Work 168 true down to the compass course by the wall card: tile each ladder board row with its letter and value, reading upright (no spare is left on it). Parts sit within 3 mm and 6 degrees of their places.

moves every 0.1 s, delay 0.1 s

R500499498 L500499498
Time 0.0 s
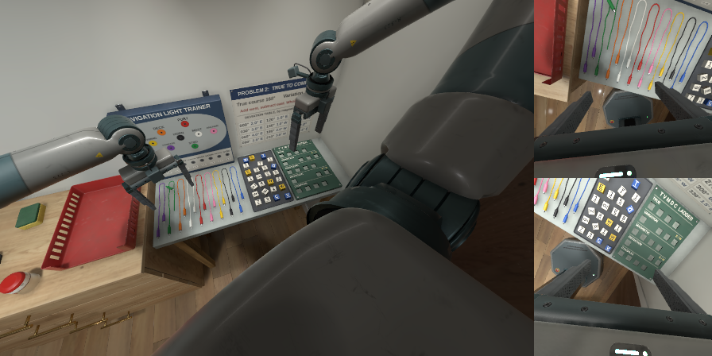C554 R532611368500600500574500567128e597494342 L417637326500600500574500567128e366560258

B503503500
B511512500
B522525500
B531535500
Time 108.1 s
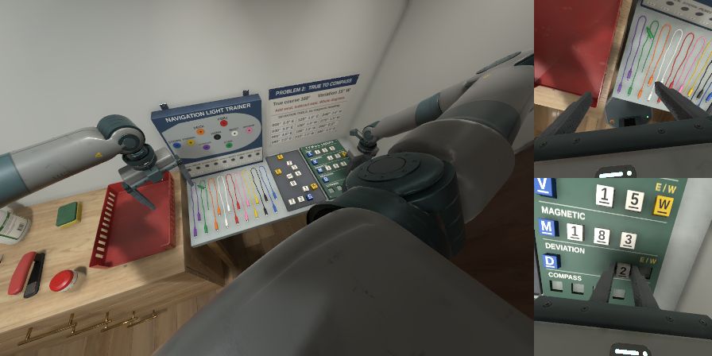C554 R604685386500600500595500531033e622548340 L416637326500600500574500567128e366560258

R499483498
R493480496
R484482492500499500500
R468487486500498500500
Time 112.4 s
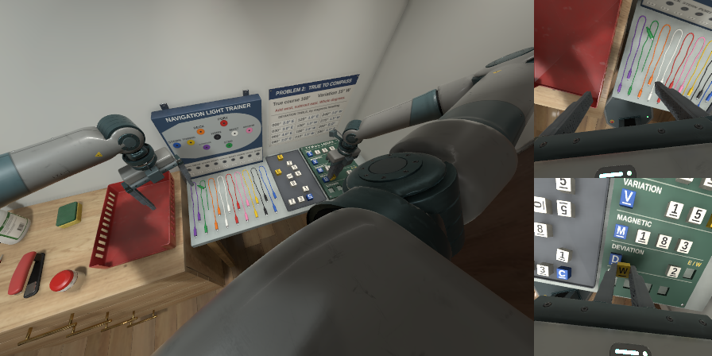C554 R582676377500600500593501536025e624545338 L416637326500600500574500567128e366560258

R565498525501503499500
R564499524501503499500
R563500524501503500500
R555502520500503500500
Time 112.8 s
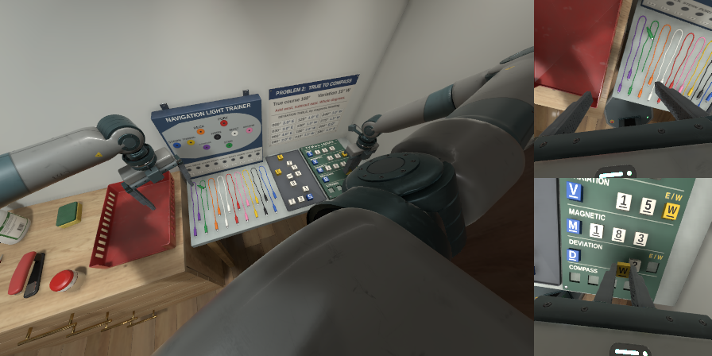C554 R604676385500600500595500533025e625543336 L416637326500600500574500567128e366560258

R541504516
R525507509
R512509504
R505508500
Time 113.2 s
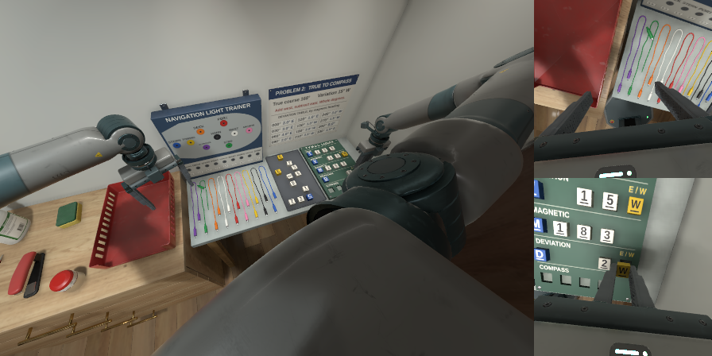C554 R615679390500600500595501531025e624545337 L416637326500600500574500567128e366560258

R501505499
hold
hold
hold
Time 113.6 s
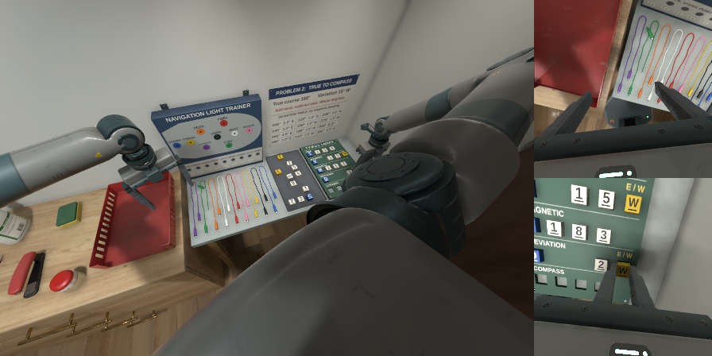C554 R615680390500600500595500531025e624546338 L416637326500600500574500567128e366560258

R500501498
R500504498
R500506498
R500507499
R499508499
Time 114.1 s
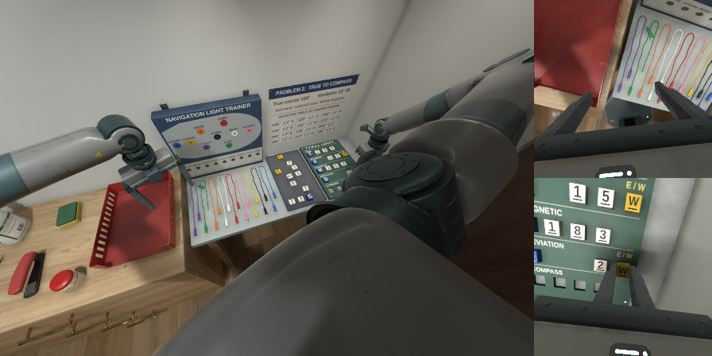C554 R615682390500600500595500531025e623547339 L416637326500600500574500567128e366560258

R499508499
hold
R500502499
hold
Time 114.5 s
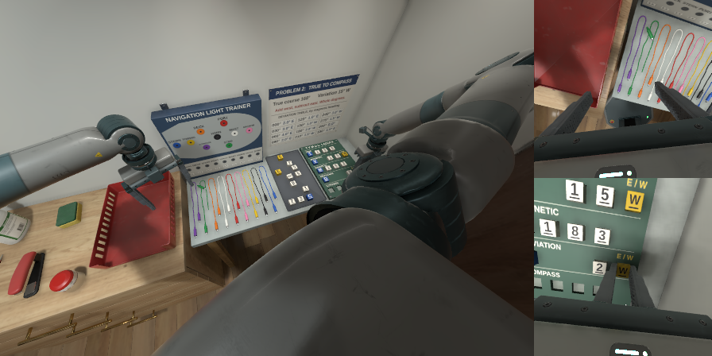C554 R615685390500600500595500531025e623548340 L416637326500600500574500567128e366560258

hold
R500500499500500500510
R500500499500500500508
R500499499
hold
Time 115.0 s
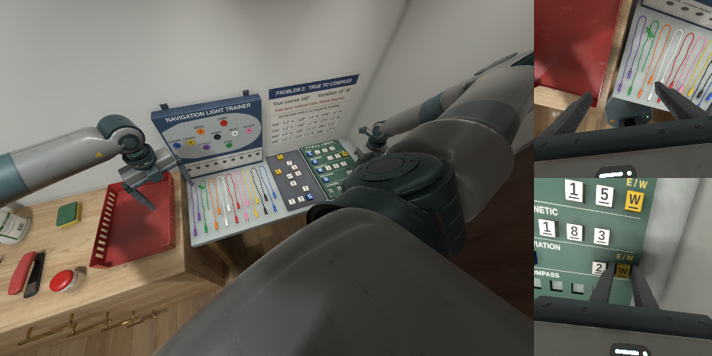C554 R615685390500600500595500531033e622549340 L416637326500600500574500567128e366560258

R500494498
R500487498
R496481497e507493491
R490480494
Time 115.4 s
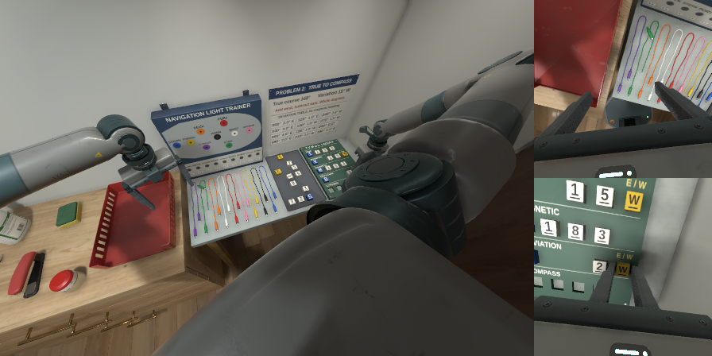C554 R615682390500600500595500531033e624547338 L416637326500600500574500567128e366560257

R477484486
R463489477
R450494470
R443497466
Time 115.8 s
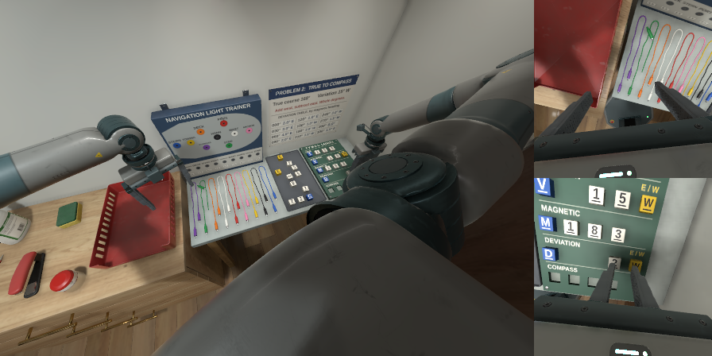C554 R604678384500600500595500531033e625543336 L416637326500600500574500567128e366560258

R439498464
R438499464
R438499463
R438499464
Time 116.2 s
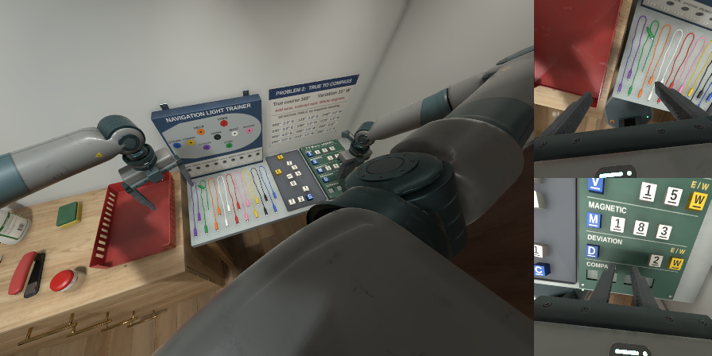C554 R584678373500600500595500531033e624544337 L416637326500600500574500567128e366560258

R439499463
R438499464
R439499464
R440500464
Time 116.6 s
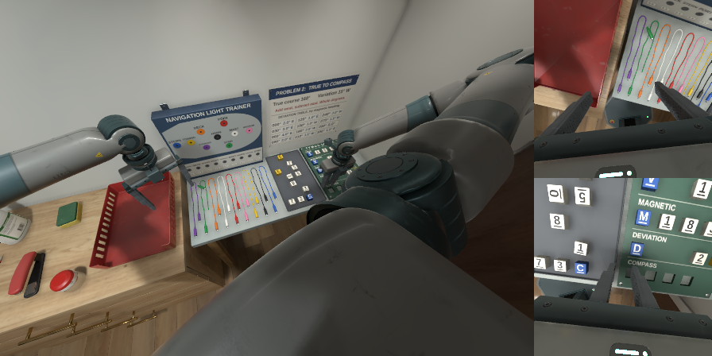C554 R564678361500600500595500531033e620550342 L416637326500600500574500567128e366560258

R448500469
R461501476
R476501485
hold
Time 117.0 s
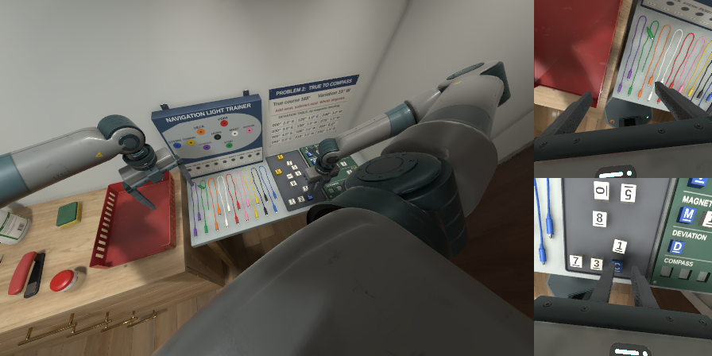C554 R549679352500600500595500531033e615557348 L417637326500600500574500567128e366560258

R496500496
hold
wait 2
R500507499501499500500
R500514499501498500500
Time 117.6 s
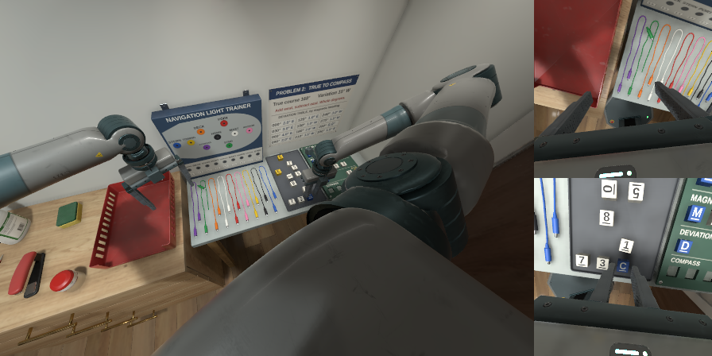C554 R548679352500600500595500531033e614558349 L416637326500600500574500567128e366560258

R500519498
R500517499
R500511498
R500505499
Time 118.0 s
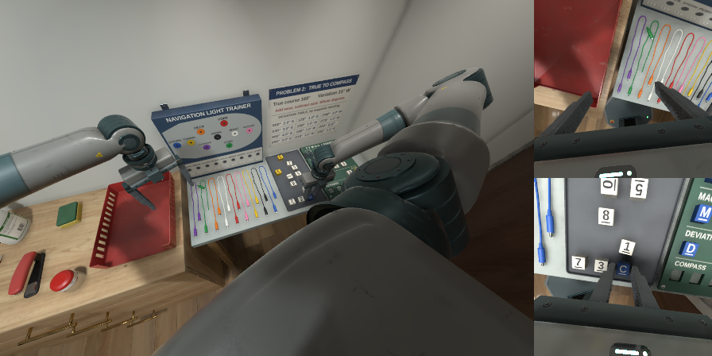C554 R548685352500600500594500533033e612562350 L416637326500600500574500567128e366560258

hold
hold
R500499499500500500467
hold
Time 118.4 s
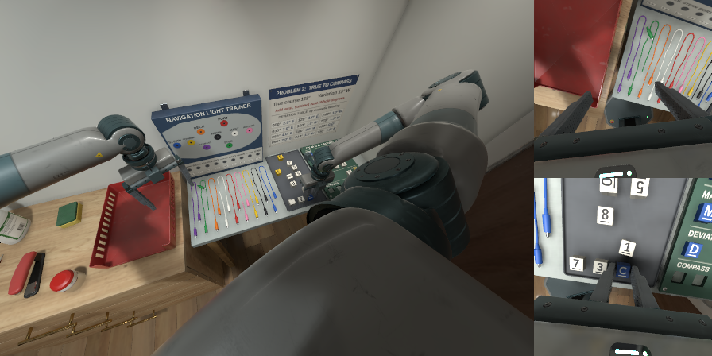C554 R548686352500600500594500533033e612562351 L416637326500600500574500567128e366560258

hold
hold
R500497499
R500489498
R501480499
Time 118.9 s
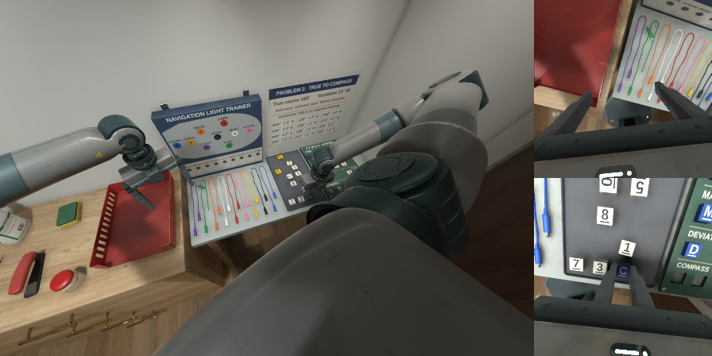C554 R548685352500600500594500533025e612562350 L416637326500600500574500567128e366560258

R506475501
R515476504
R532482509
R547488515500501500500e524472476
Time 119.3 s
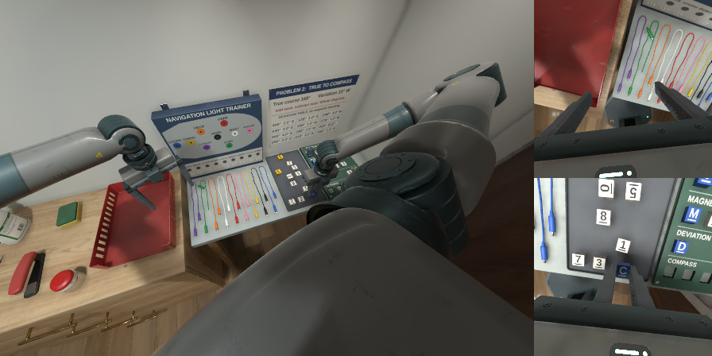C554 R553678353500600500594500533025e617555346 L417637326500600500574500567128e366560258

R558495519
R559499519
R549503516501501500500
R535506511
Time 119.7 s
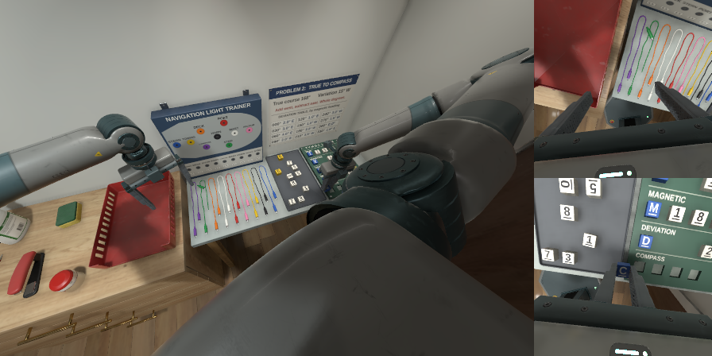C554 R571677360500600500595500532025e623545338 L416636326500600500574500567128e366559258

R518509506
R508509502
R502507499
hold
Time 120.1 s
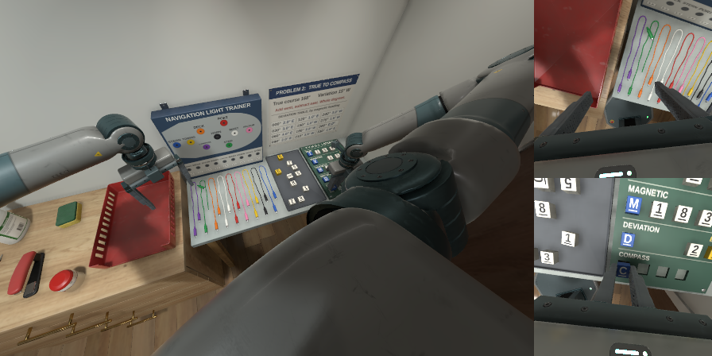C554 R576680362500600501595500531025e624545338 L416636326500600500574500567128e366559258

hold
hold
R500501498
R500504498500501500500
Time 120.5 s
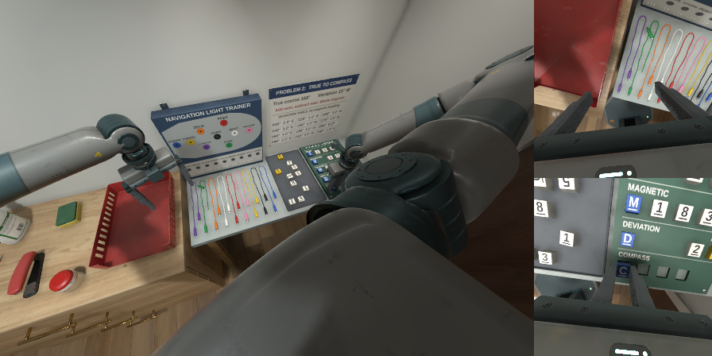C554 R576680361500600501595500531025e623545339 L416636326500600500574500567128e366559258

R500506499
R500507499
R500508499
R500508499
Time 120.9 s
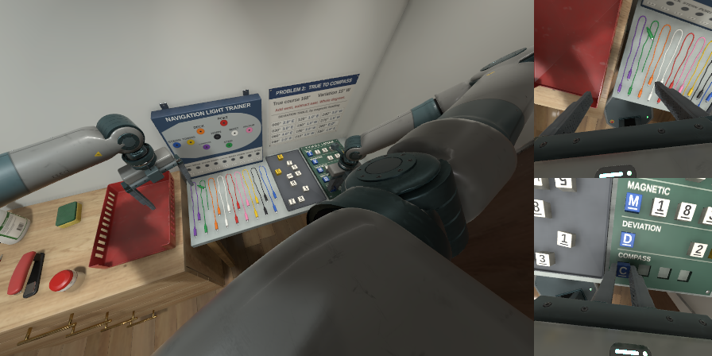C554 R576683361500600501595500531025e623547340 L416636326500600500574500567128e366559258

hold
R500502499
R500500498
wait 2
R500499498500500500510
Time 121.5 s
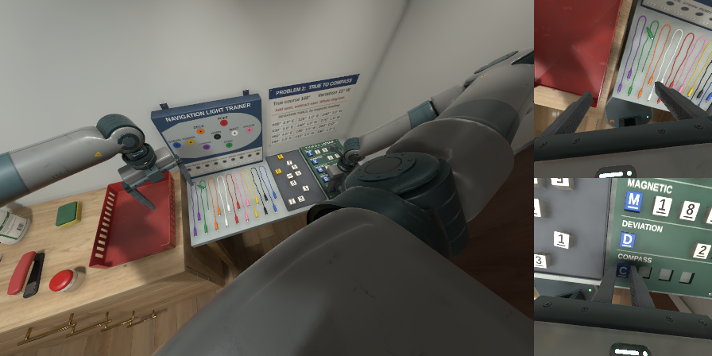C554 R576684362500600501595500530025e622548341 L416636326500600500574500567128e366560258

R500499499500500500508
hold
R500499499
R500498498
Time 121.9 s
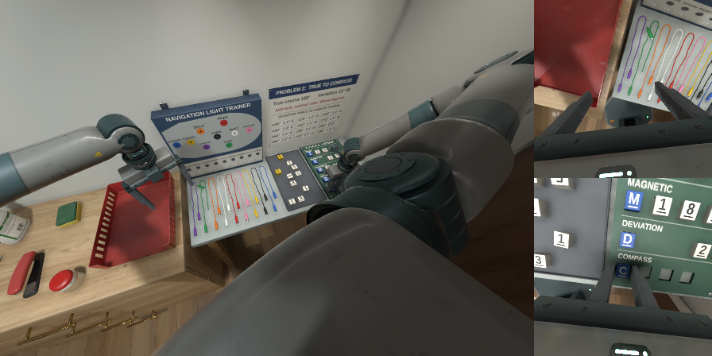C554 R576684361500600501595500530033e622548340 L416636326500600500574500567128e366559258

R500491498
R498484499
R492480499
R482482500500501500500
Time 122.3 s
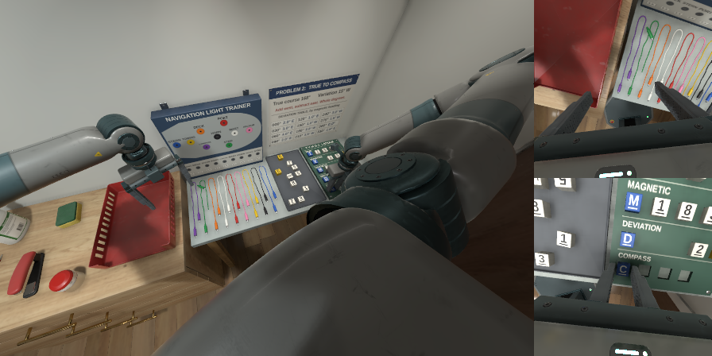C554 R575681361500600501595500530033e623546339 L416636326500600500574500567128e366559258

R464487500500503500500
R447492502500505500500
R435496501499506500500
R433499502500506500500
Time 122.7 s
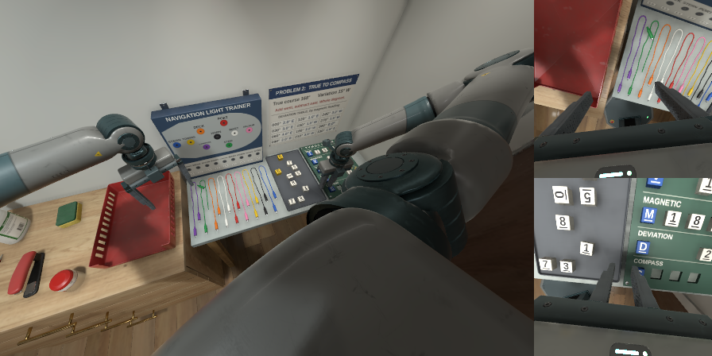C554 R561678362500600500597500526033e619551344 L416636326500600500574500567128e366560258

R445500501500504500500
R461501500500503500500
R479501499
hold
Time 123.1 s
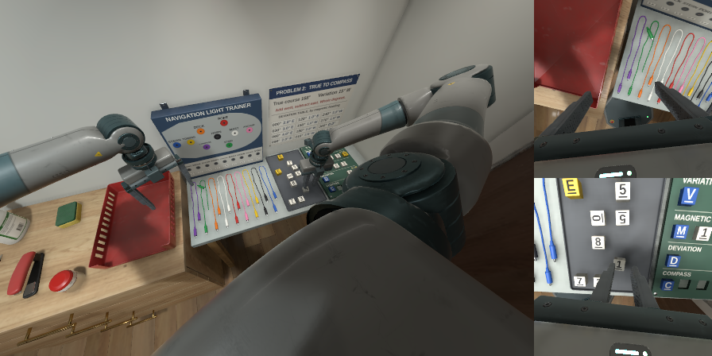C554 R546678363500600500598500522033e613560350 L417636326500600500574500567128e366559258

hold
hold
hold
R500506499
R500514498
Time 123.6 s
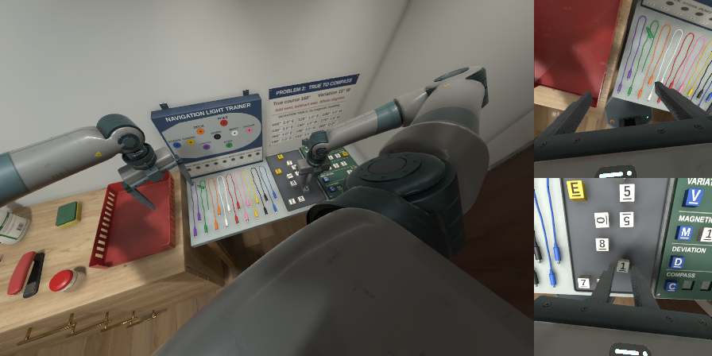C554 R545678363500600500598500522033e612560351 L416636326500600500574500567128e366559258

R500519498
R501517498
R501511499
R500505499
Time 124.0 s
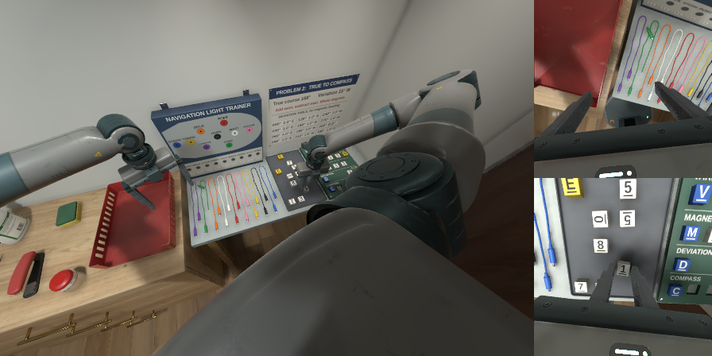C554 R545684363500600500598500522033e610563352 L416636326500600500574500567128e366559258

hold
hold
R500499498501500500467
hold
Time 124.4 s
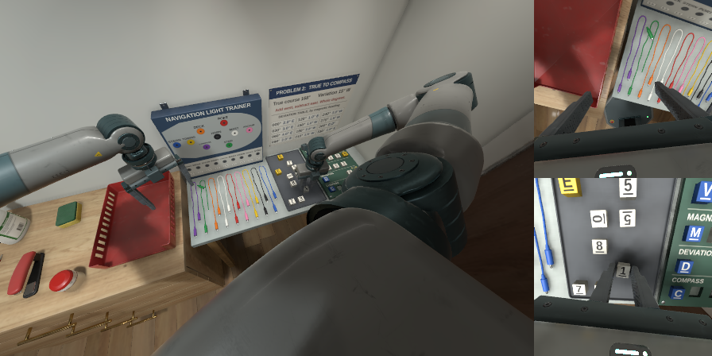C554 R545685363500600500598500522032e610564352 L417636326500600500574500567128e366559258

hold
hold
R500498499
R500490499
R501480499
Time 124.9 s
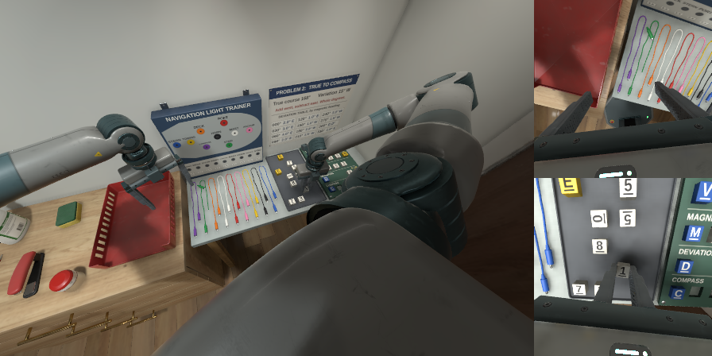C554 R545685363500600500598500522025e610563352 L416636326500600500574500567128e366559258

R507475499
R517476499500499500500
R535482500500498500500
R551488502500497500500
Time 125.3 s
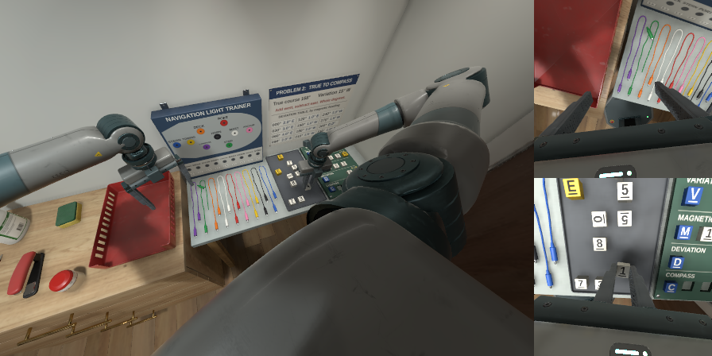C554 R548678363500600501597500522025e615557348 L417636326500600500574500567128e366559258

R564493502500496500500e528468471
R569496503500496500500
R570499502500496500500
R567501502500496500500
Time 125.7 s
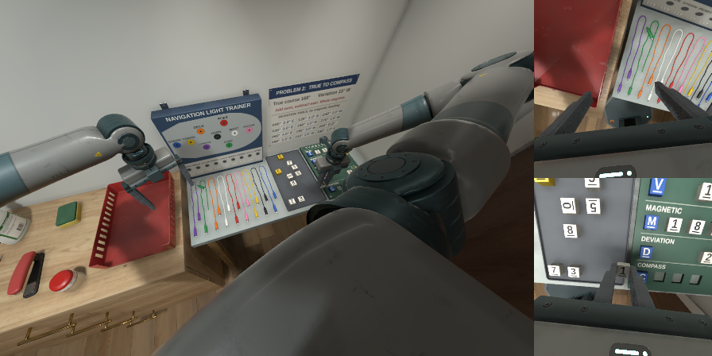C554 R568676364500600500596500527025e623546338 L416636326500600500574500567128e366559258

R554504501500496500500
R538506501
R520509500
R509509499
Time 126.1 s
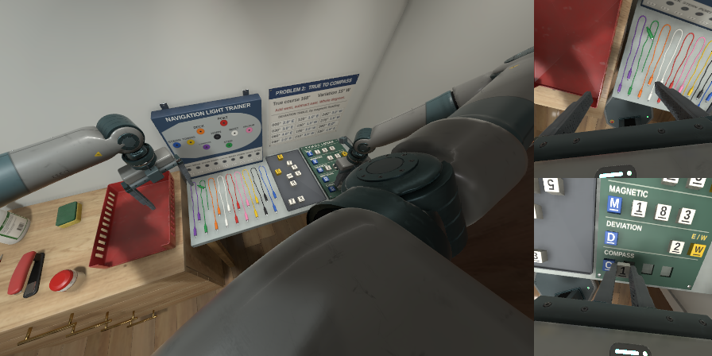C554 R585678365499600500595501530025e626541335 L416636326500600500574500567128e366560258

R502507499
hold
hold
hold
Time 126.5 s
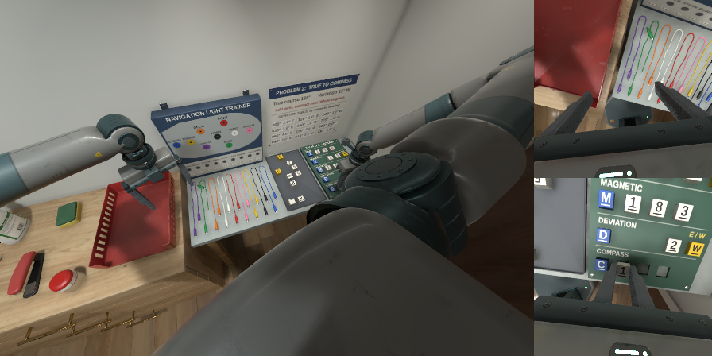C554 R587680365500600500595500530025e625542335 L416636326500600500574500567128e366560258

hold
R499501499
R499503499
R500506499
R500507499
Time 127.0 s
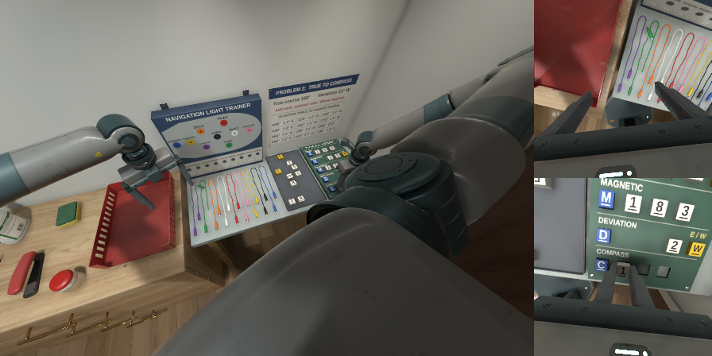C554 R587681365500600500595500531025e625543336 L416636326500600500574500567128e366560258

R500508499
R500507499
R500505499
hold
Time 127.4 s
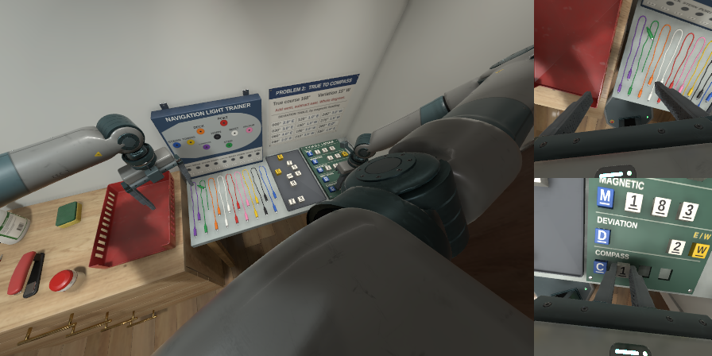C554 R587684365500600500595500531025e624544337 L416636326500600500574500567128e366559258

hold
hold
R500500498500499500510
R500500498500499500508
hold
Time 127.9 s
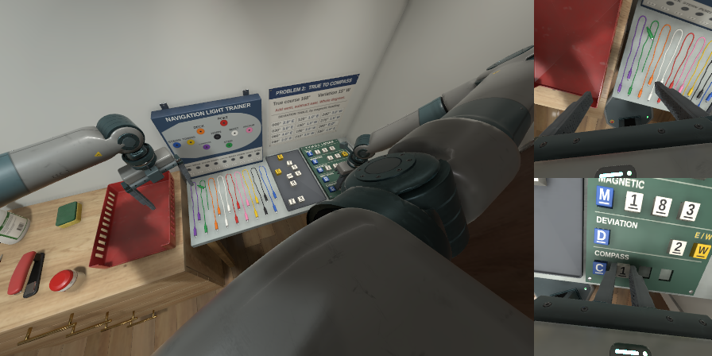C554 R587684365500600500595500531034e624545338 L416636326500600500574500567128e366560258

R500499499
R500494499
R500487499
R496481499
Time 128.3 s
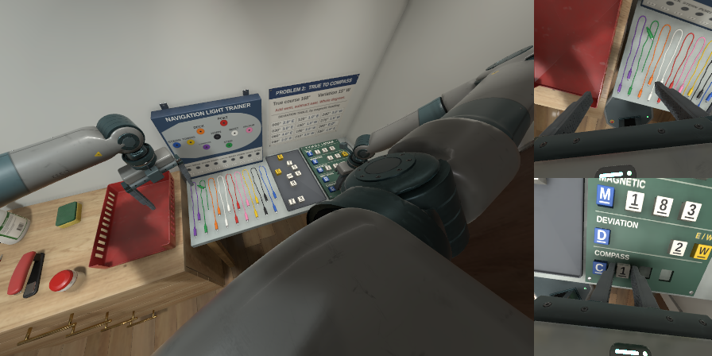C554 R587684365500600500595500531033e624545338 L416636326500600500574500567128e366560258

R488481499
R473485501
R455490503500499500500
R439494504
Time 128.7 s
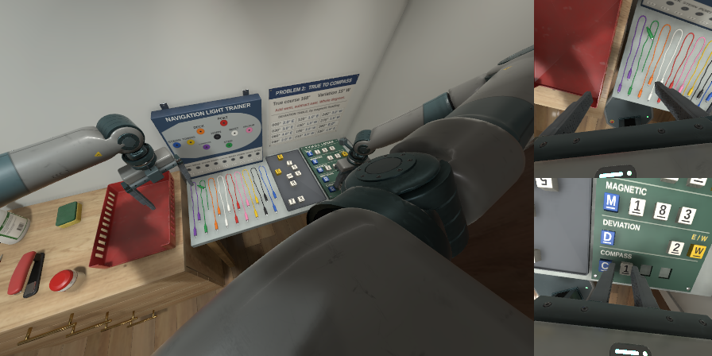C554 R582678366500600500595500531033e624544337 L416636326500600500574500567128e366560258

R430497505500498500500
R426498505
R425499506501498500500
R425499505
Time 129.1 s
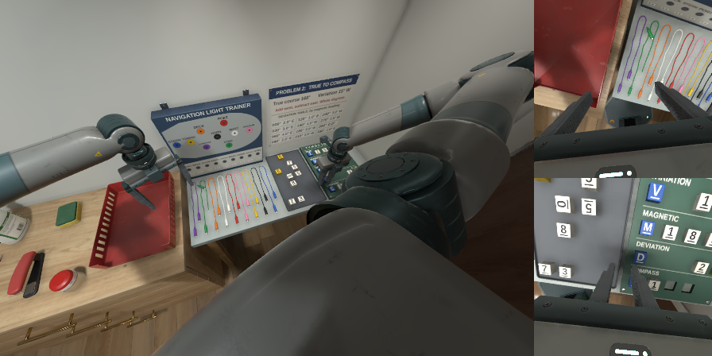C554 R559678367500600500594500533033e617554346 L416636326500600500574500567128e366559258

R427499505
R437500504500499500500e462529530
R452501503e468523523
R471501501e478513515
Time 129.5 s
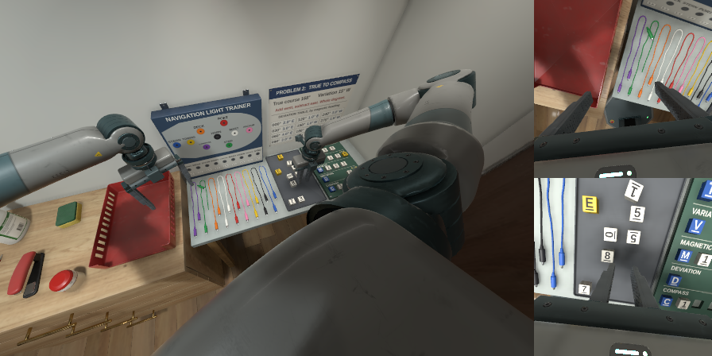C554 R536678369500600500594500534033e605565356 L416637326500600500574500567128e366559258

R486500499
hold
hold
hold
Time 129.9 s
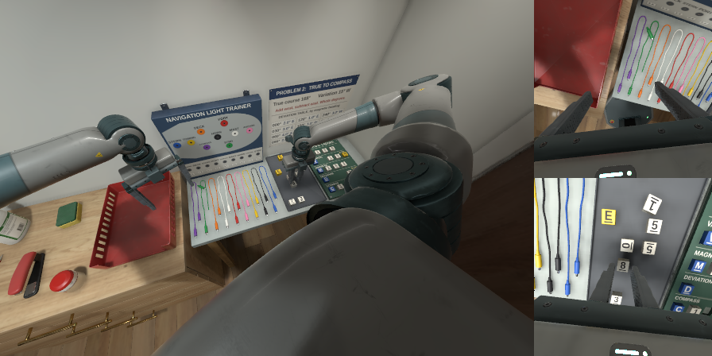C554 R531679370500600500594500535033e602567358 L417637326500600500574500567128e366560258

hold
R500507499500499500500
R500515499
R500519499
